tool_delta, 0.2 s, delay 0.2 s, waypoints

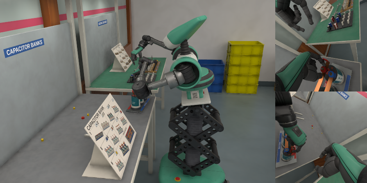R -22 503 1984, -2 100 -1, -86 -2 -50, 17, tips 15 25 124, 15 69 126, 6 44 74, -10 40 66, -21 39 59. L 6 626 1854, 1 100 1, 57 0 -82, 3, tips 0 -35 124, 29 -62 125, 7 -44 70, -9 -41 62, -22 -40 56. Base. Camera 784, -1 36 93, 100 3 0

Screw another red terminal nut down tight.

R500499500500500501501t500500500i500500500m500500500r500500500l500501500 L501500500500500501506t515503499i487497499m500500500r500500499l500500500 B500501500
